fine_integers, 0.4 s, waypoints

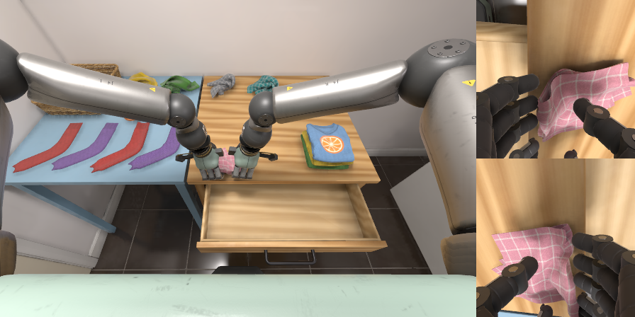R 511 -9 856, 19 16 -97, -98 4 -18, 35, tips 0 -27 145, 23 25 147, 0 25 146, -23 25 146. L 508 83 853, 18 -16 -97, 98 3 18, 34, tips 0 27 144, 23 -25 146, 0 -25 146, -23 -25 146. Base. Head 0 54. Camera 129 1 1446, 58 0 -82, 0 -100 0
51102,-867,85647,-20245,20695,-232,3461,0,-2706,14475,2303,2476,14656,0,2526,14629,-2303,2519,14640,50790,8261,85333,20319,20704,234,3405,0,2705,14448,2303,-2502,14647,0,-2470,14623,-2303,-2487,14637,0,0,0,10,9500

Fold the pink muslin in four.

52111,-10397,95044,-21910,22040,577,3542,0,-2771,14454,2303,2486,14650,0,2545,14636,-2303,2573,14657,51789,14754,95132,21962,22079,-596,3432,0,2723,14444,2303,-2523,14725,0,-2479,14617,-2303,-2496,14630,-4,-1,3,26,9502
